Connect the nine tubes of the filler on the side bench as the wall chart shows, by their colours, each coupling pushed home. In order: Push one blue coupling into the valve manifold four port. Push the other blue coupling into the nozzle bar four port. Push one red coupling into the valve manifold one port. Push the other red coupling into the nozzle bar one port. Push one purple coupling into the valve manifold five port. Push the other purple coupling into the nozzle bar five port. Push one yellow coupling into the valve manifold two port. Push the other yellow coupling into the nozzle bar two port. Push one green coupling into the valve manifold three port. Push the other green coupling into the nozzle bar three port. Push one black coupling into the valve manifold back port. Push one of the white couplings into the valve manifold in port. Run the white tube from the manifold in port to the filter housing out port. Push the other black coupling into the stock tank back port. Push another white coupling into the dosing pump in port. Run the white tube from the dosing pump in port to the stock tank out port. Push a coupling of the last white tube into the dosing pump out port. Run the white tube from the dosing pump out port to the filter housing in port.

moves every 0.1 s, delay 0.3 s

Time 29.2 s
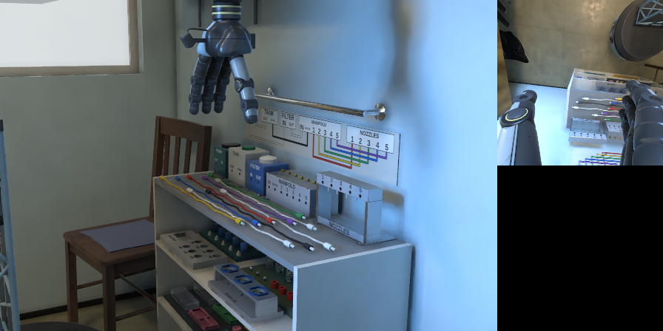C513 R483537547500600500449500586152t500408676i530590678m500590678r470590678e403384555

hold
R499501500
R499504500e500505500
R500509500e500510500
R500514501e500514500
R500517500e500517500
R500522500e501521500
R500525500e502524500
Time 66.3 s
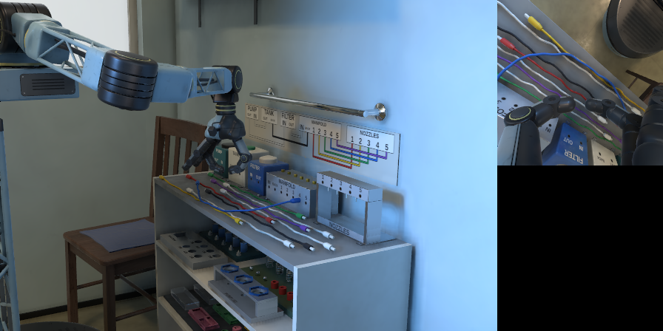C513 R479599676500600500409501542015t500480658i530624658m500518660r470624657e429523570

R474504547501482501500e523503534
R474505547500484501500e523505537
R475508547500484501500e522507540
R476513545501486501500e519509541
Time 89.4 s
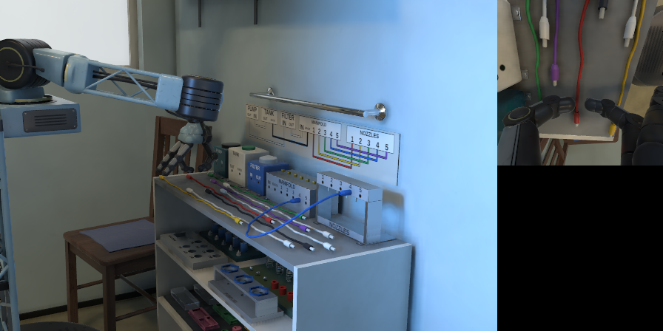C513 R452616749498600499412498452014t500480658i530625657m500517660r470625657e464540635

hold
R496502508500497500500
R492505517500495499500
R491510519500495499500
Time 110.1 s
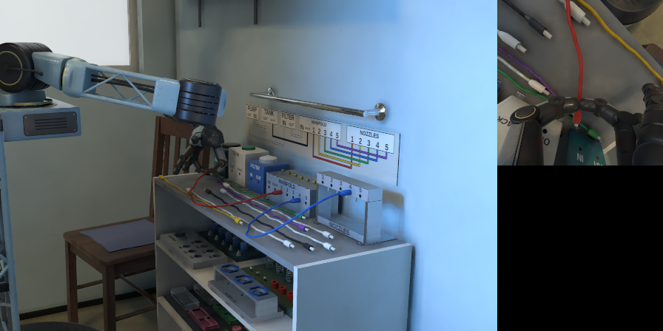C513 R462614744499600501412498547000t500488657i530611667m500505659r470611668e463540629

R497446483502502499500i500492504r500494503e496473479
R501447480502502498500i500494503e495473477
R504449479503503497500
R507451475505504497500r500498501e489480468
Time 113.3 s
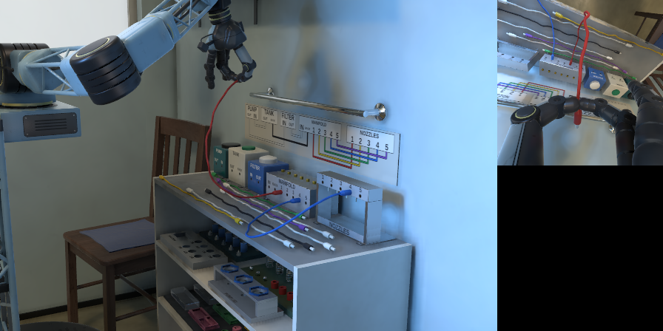C513 R491530662527593525434499575000t500488658i530593677m500507661r470593677e419518557

R529528463496503503500t500518488m500472479e497508498
R528533466496503503500t500519487m500471477e498511499
R527536468495504504500e501510501
R525538471495504504500e505508504
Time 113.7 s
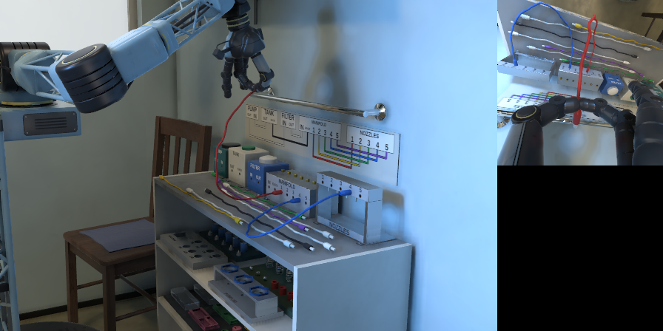C513 R503537642525594522438498579000t500489658i530594677m500506661r470595676e414522553

R524543476494503506500e509510507
R521547481493503507500
R517550485492503509500
R515552489492503510500
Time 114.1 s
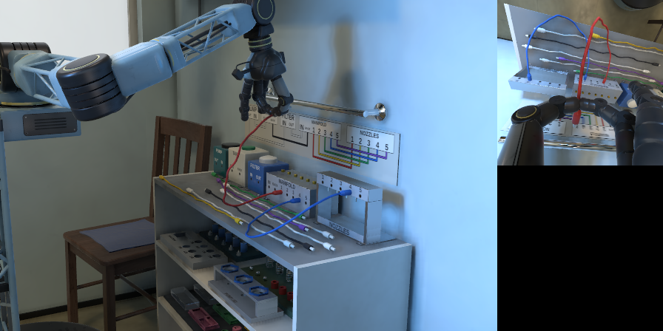C513 R514552627520597516442498582000t500489658i530594677m500506660r470595676e414527553

R515553494492502509500e519497516
R516553496494502506500e516498514
R518547499496501503500e514507514
R517535503
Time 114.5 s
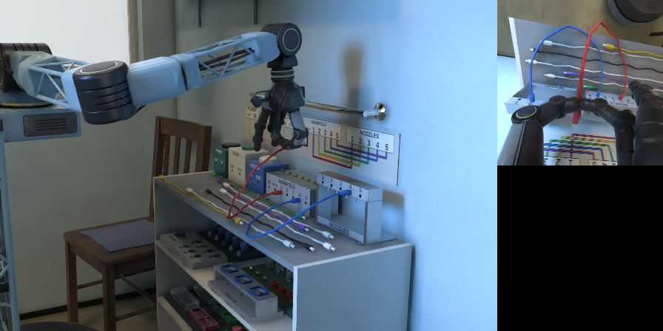C513 R522574619506600506446498584000t500489658i530594677m500506660r470595676e421529558

R514522505
R507509504
hold
Rt500515490i500498501m500475482r500498501
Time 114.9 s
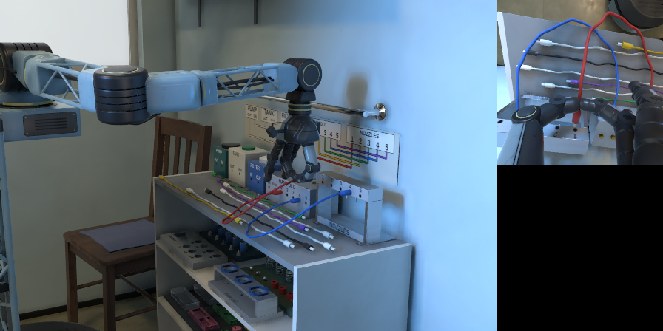C513 R529594618499600500447499585000t500489658i530594677m500506660r470595676e428531565

Rt500512492i500495502m500480487r500494502
Rt500509494i500496501m500485490r500495502
Ri500499500r500499500
Ri500502499r500502499
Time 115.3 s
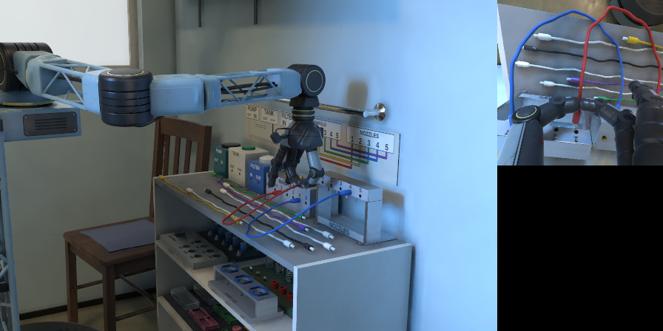C513 R531596619500600500447500585000t500489658i530594677m500506661r470594677e429532566

Ri500503499r500503499
Ri500503499r500503499
hold
hold
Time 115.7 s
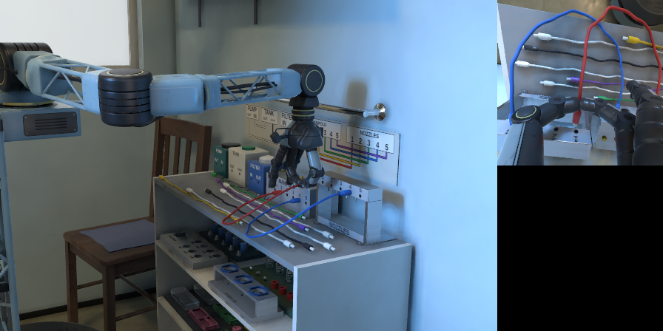C513 R531596619500600500447500585000t500488658i530591678m500506661r470591678e429532566

hold
Ri500501499
hold
hold
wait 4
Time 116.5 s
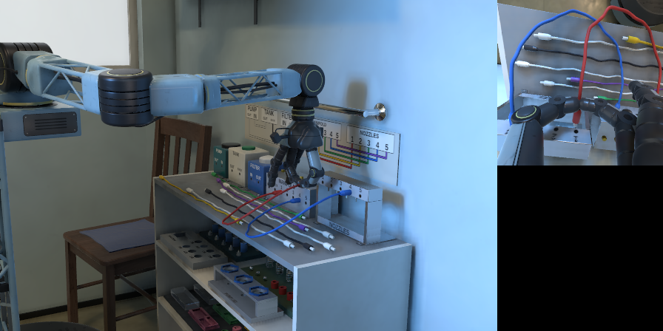C513 R531596619500600500447500585000t500488658i530594676m500506661r470593677e429532566

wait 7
R501499501
R502499503
R503499504
R504499504
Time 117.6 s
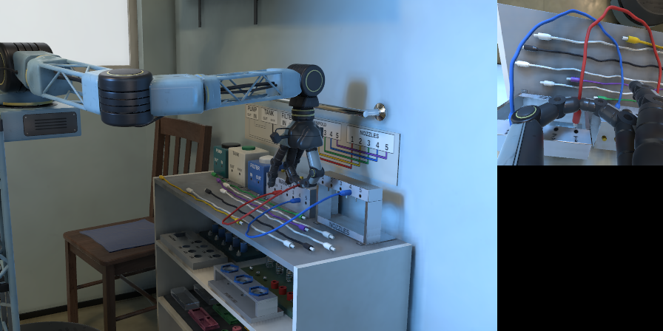C513 R531596619500600500447500585000t500488658i530594676m500506661r470593677e429532566

R504498504
R503498504
R502499503
R502501502
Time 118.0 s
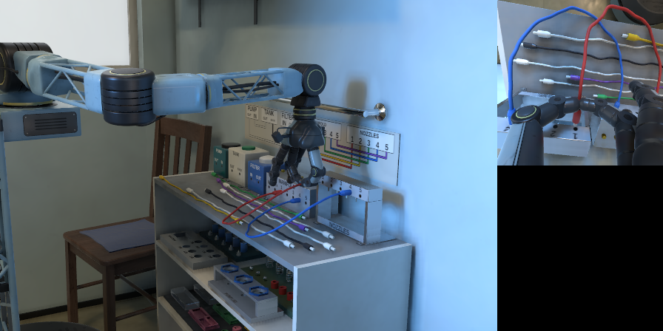C513 R532596620500600500447500585000t500488658i530594676m500506661r470593677e430532567

R502502501
R502502501
R501501501
R501501501
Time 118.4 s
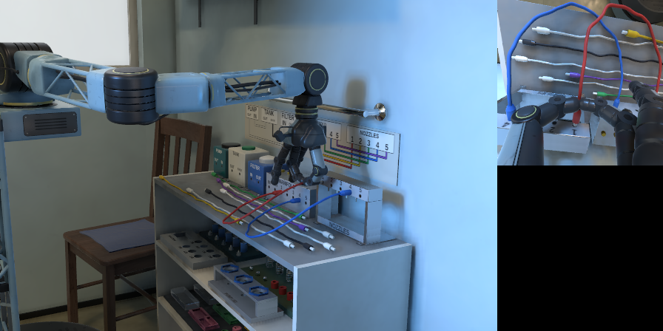C513 R534596621500600500447500585000t500488658i530594676m500506661r470593677e432532568

R502502501
R503502502
R503501502t500510494m500484490
R503499501t500512493m500481488r500501499
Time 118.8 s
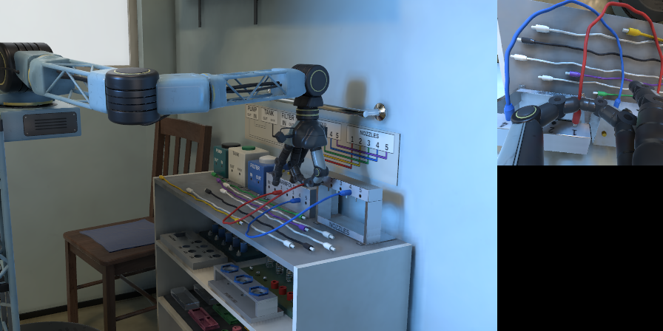C513 R534596622500600500447500585000t500488658i530594676m500506661r470593677e432532569

R503499501t500514491m500478485
R504499502t500516489m500476482
R504499503t500517488m500473480
R505498504t500519487m500471477
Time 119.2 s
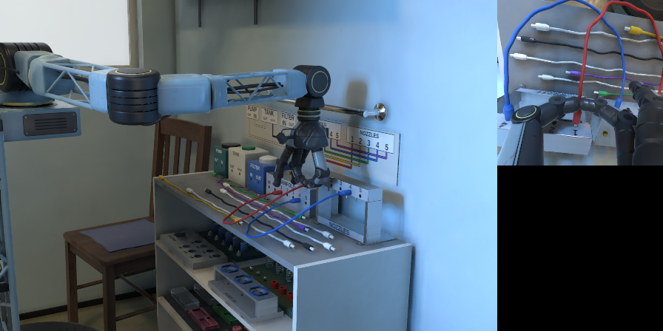C513 R535597622500600500447500585000t500488658i530594676m500506661r470594677e433532570

R505498504
R506499505
R506499506
R507499507
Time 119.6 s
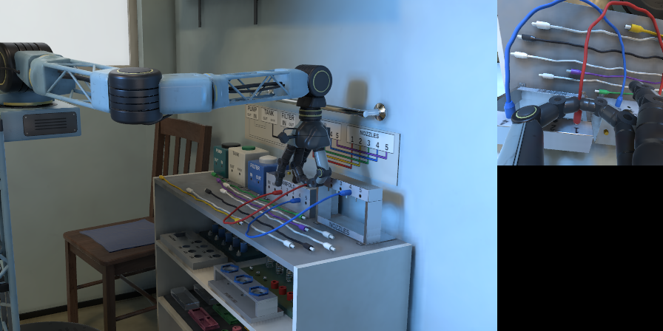C513 R536597622500600500447500585000t500489658i530594676m500506661r470594676e434532571

R508499507
R508499506t500518487m500472478
R508498507t500516489i500502500m500475481r500501500
R509498508t500514490i500504499m500477484r500503499
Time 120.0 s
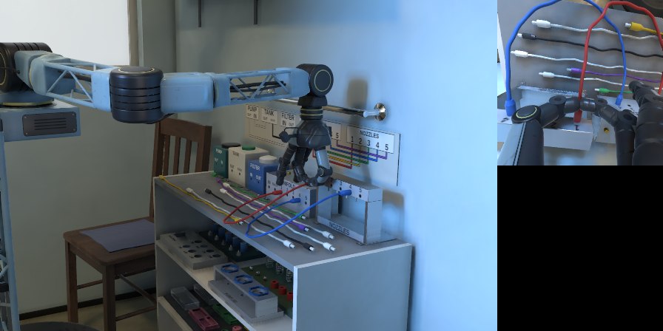C513 R537596623500600500447500585000t500489658i530594676m500506661r470594676e434531572

R501501501500500500500t500512492i500505498m500481487r500505498
R500501501t500510494i500506497m500484490r500507497
Rt500507495i500508496m500487492r500509496
Rt500508495i500508495r500508495
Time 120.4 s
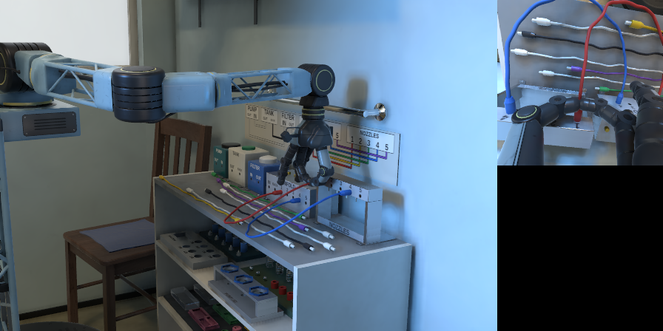C513 R538596623500600500448500585000t500489658i530597676m500506661r470596676e435531572

R503499502i500506496m500486491r500506496
Rt500509494i500504497m500485491
R502499502t500510494m500485490
R499499500m500484490
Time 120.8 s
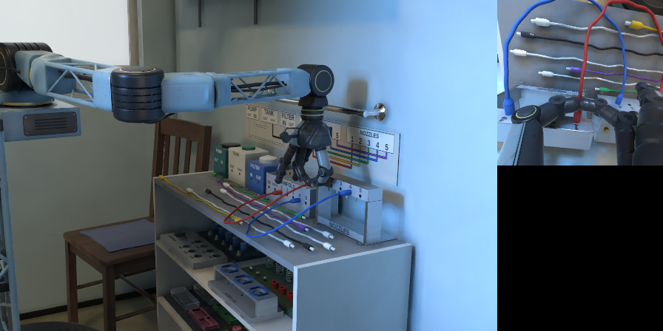C513 R537597623500600500448500585000t500488659i530605671m500506661r470605671e435531572

R496499499t500511493m500483489
R497499499i500499501r500500501
Ri500498501m500482488r500499501
Rt500512492i500497502r500497502
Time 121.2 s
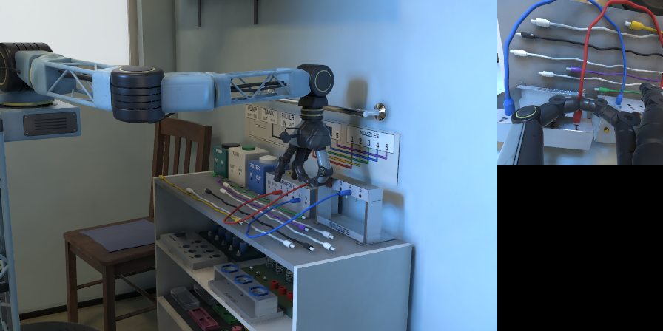C513 R537597623500600500447500585000t500488659i530609669m500506661r470608669e434531571

Rm500481487r500499500
Rr500499500
Rt500508494i500503498m500486490r500504498
Rt500500497i500512492m500499496r500512492
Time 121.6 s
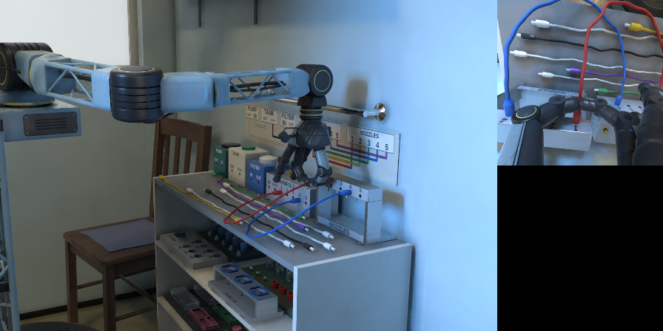C513 R537596623500600500447500585000t500488659i530606670m500506661r470607670e434531571

Rt500493500i500517488m500510499r500515488
Rt500492500m500512500r500512490
Rt500493500i500508494m500510500r500508493
R499500501t500497500m500504501r500504497
Rm500501500
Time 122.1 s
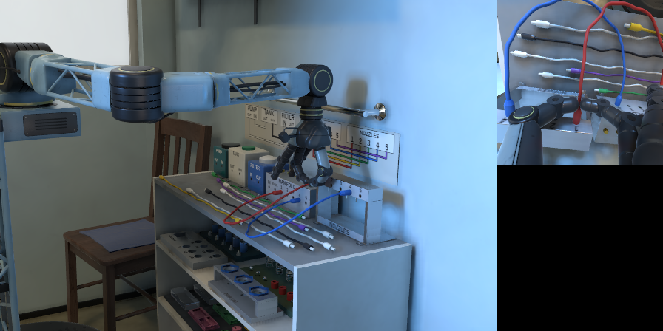C513 R536596623500600500447500585004t500484658i530620661m500512659r470619661e434531571

Rm500499500
Re500491499
Re501480499
Re501473499
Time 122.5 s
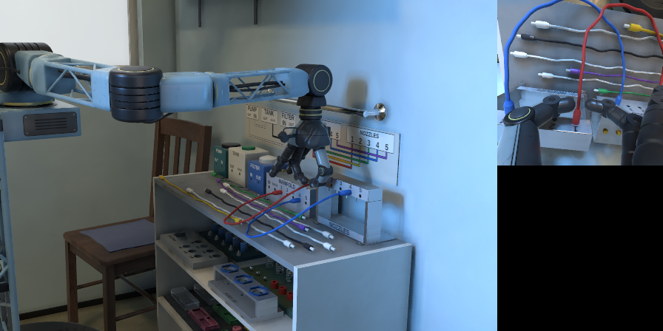C513 R536596623500600500447500585015t500480658i530624658m500518660r470625657e434531571

Re501473499
hold
hold
hold
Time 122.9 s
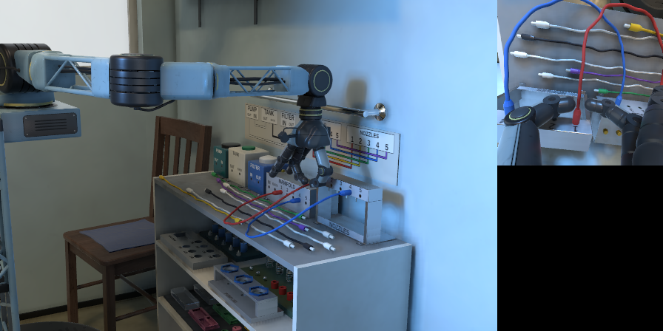C513 R536597623500600499447500585014t500480658i530624658m500518660r470625657e434523570

hold
R500499501
hold
hold
hold
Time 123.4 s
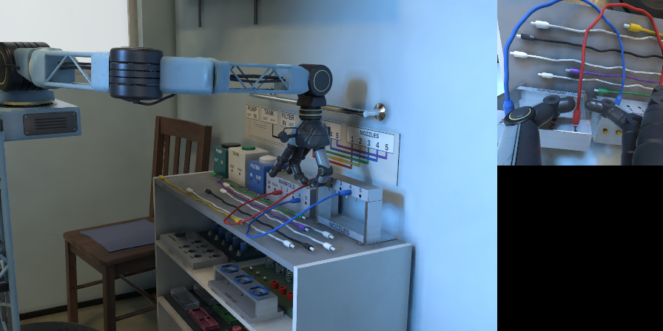C513 R536596623500600500447500585014t500480658i530624658m500518660r470625657e434520570

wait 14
R499497500
R498486499
R493475498e496419506
R480470496e489354524
R465467495e481314553
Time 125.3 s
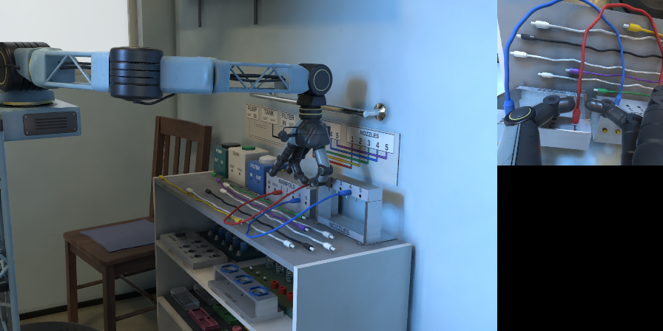C513 R536595623500600500447500585014t500480658i530624658m500518660r470625657e434520570

R448469496501502500500e475294589
R432472499e466304594
R420472501501508498500e457323585
R411472504
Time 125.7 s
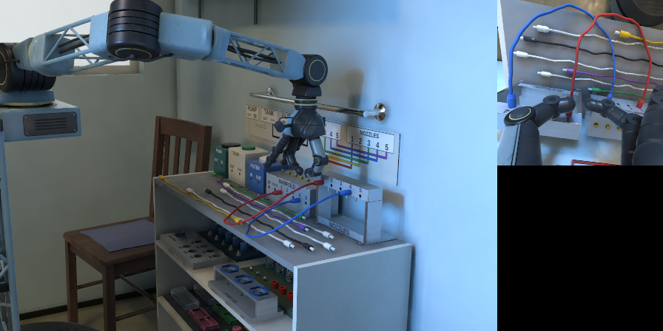C513 R532590626499600499444500583014t500480658i530624658m500518660r470625657e434497573

R405475511501512497500
R405480523501513498500
R410485537500515498500
R420491549500516499500
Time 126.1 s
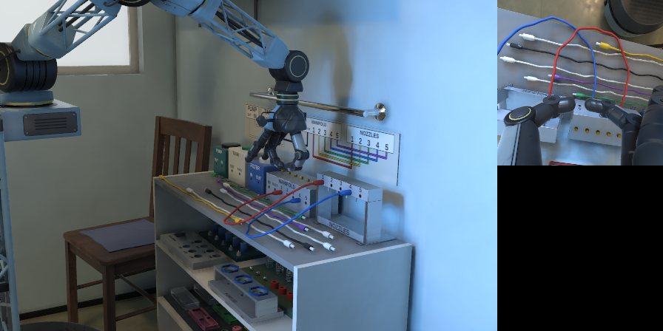C513 R519587632498600500442499581014t500480658i530624658m500518660r470625657e431465586

R433497557500519500500
R450501556501520501500
R468505549501519501500
R475507543501519501500
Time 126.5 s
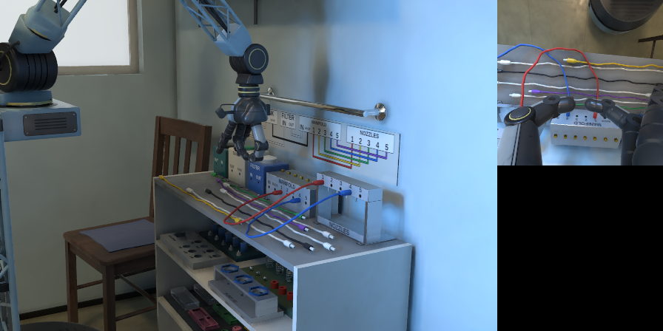C513 R493583646501600500456501590014t500480658i530624658m500518660r470625657e420436605

R474507546501520501500
R473507548500520501500
R474509547500519501500
R475509546500517501500e505499535
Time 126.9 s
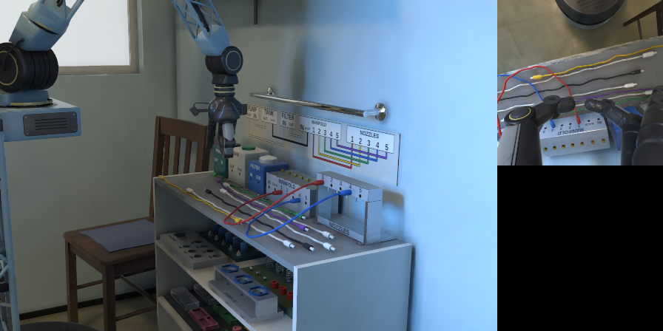C513 R479585668501600500485500599014t500480658i530624658m500518660r470625657e419426625

R476509545497516501500e510505529
R478510541495515502500e515511524
R484508532495511502500e514511518
R489506521496507502500e510509516
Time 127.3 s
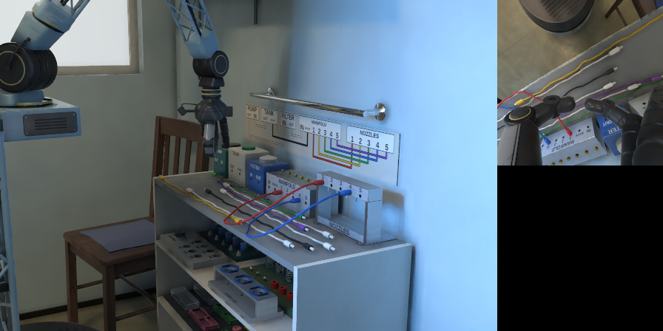C513 R468589689500600499514501599014t500480658i530624658m500518660r470625657e421424643

R491505516496505501500
R492506517496505501500e503503527
R492506517496505501500e499501535
R492508517496504501500e496501542
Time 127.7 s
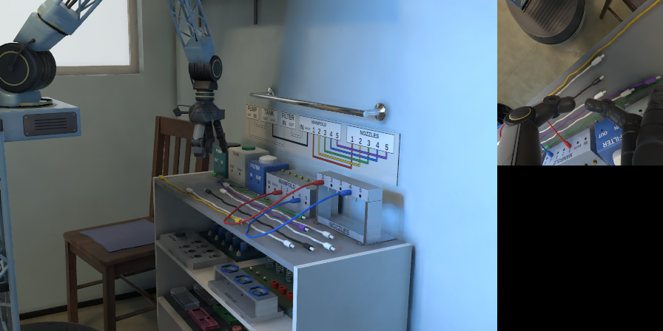C513 R462593701497600492529509595014t500480658i530624658m500518660r470625657e426428653

R492512518497503501500e496503544
R492515519497503501500e497506544
R492515519497503500500e497508543
R496522520498502500500e502515541
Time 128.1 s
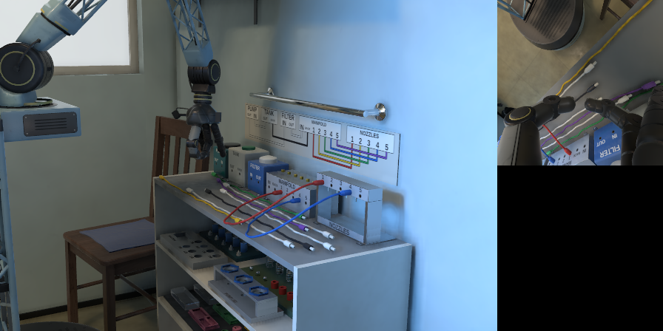C513 R458596709494599486535515592014t500480658i530624658m500518660r470625657e426429667

R504535522e511526540
R508539518e515530533
R505530509e511522522
R501518502e506513513
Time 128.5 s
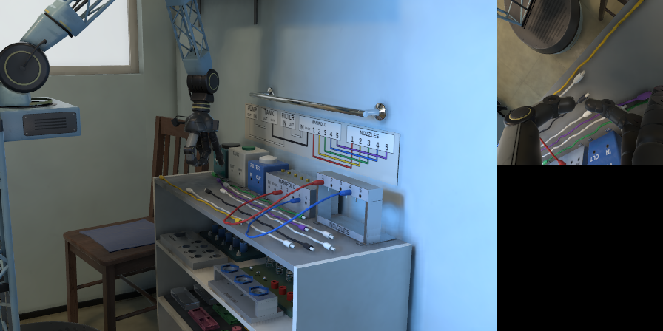C513 R456605717493598483539519590014t500480658i530624658m500518660r470625657e426433686

R499512500e503508508
R500508500
hold
hold
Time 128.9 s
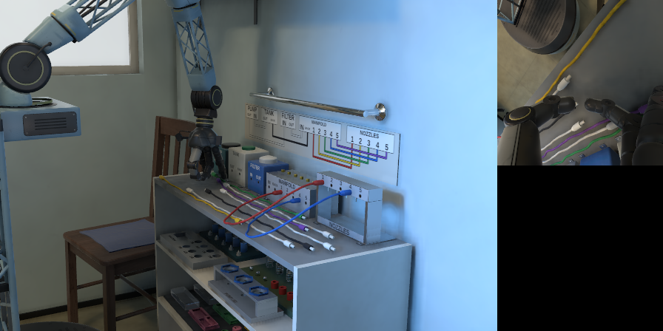C513 R458617721492598483538519590014t500480658i530624658m500518660r470625657e432443696

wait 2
R500501500
R499502499
R496501498
R492500496
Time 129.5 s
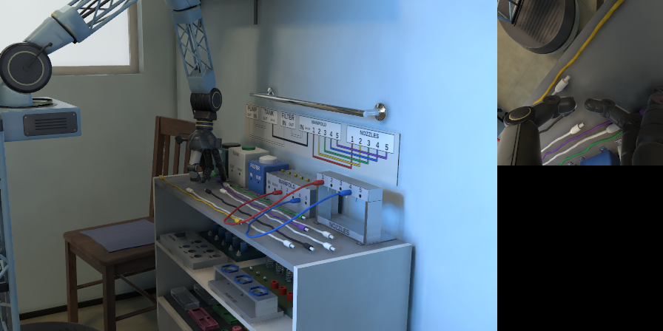C513 R458618721493598483538519590014t500480658i530624658m500518660r470625657e432444697

R489500494e494497505
R488500493e493496507
R487500493e494495505
R487500493e494496505
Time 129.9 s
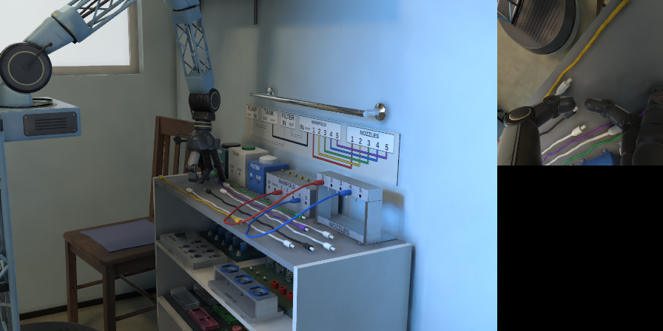C513 R456619720493598483538518590014t500480658i530624658m500518660r470625656e432444698

R486500492e493496505
R488500494e494496504
R492499496
R498498499
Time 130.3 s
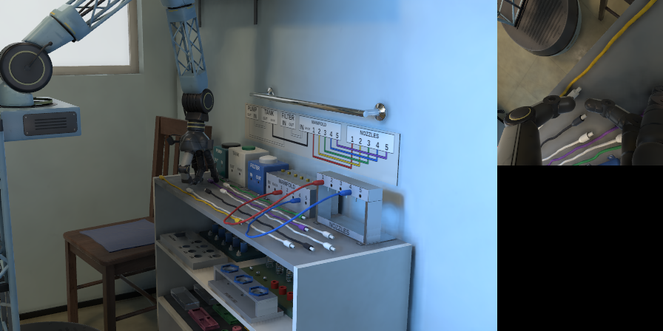C513 R450619717493598483538518590014t500480658i530624658m500518660r470625656e429442700

R500493500
R501486500500499501500
R503473501500494501500
R505465502501487502500
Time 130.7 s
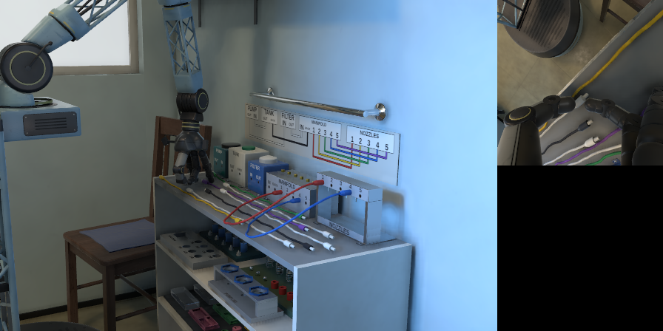C513 R447619716493598483538518590014t500480658i530624658m500518660r470625657e427440701

R507474503503476504500
R509488504505466505500
R510496504505462505500
R509497504505461505500
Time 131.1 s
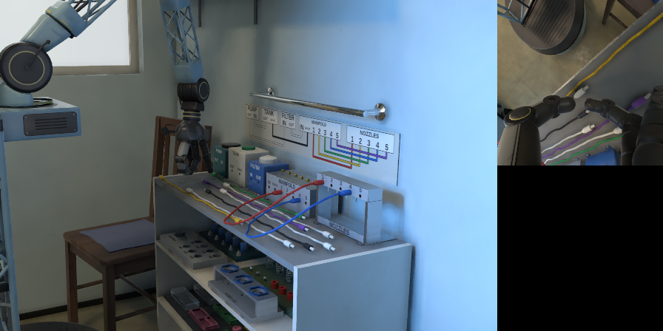C513 R448608716493598483529518594014t500480658i530624658m500518660r470625657e423433694

R509498505505461504500
R510499505505462504500
R510499506505462503500
R511500505505461503500
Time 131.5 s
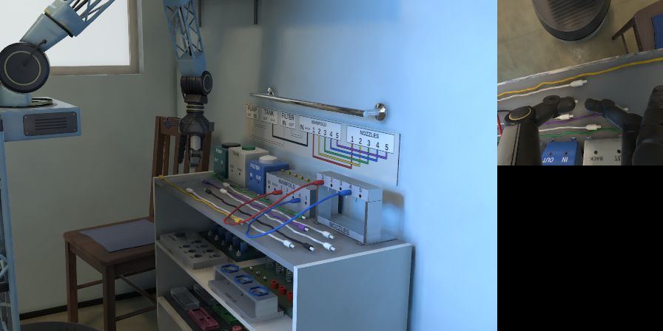C513 R452604718494599487474511596014t500480658i530624658m500518660r470625657e427433683

R512500505505461502500
R513500506505461502500
R512501507504461502500
R513502507504461501500
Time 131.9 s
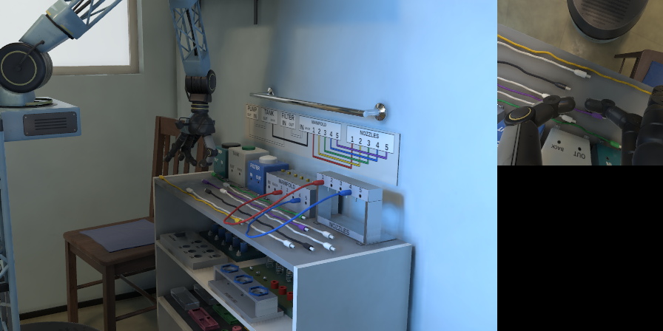C513 R457604721496600491424502565014t500480658i530624658m500518660r470625657e433436672

R513502507504461500500
R513504508504463500500
R512514510503469500500
R510524513503478500500
